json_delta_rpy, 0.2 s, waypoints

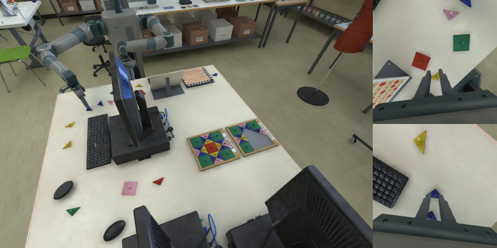R 642 -435 45, 0 0 -100, -92 -40 0, 26. L 524 -52 124, 0 0 -100, -66 -76 0, 26. Base. Camera 1818 -50 959, -61 23 -76, 35 94 0

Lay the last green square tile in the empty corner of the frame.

{"right": {"position": {"x": 0.1, "y": 0.0, "z": 0.4}}, "left": {"position": {"x": -10.5, "y": -64.9, "z": -17.9}, "rotation": {"roll": -0.1, "pitch": -0.2, "yaw": -1.8}}}
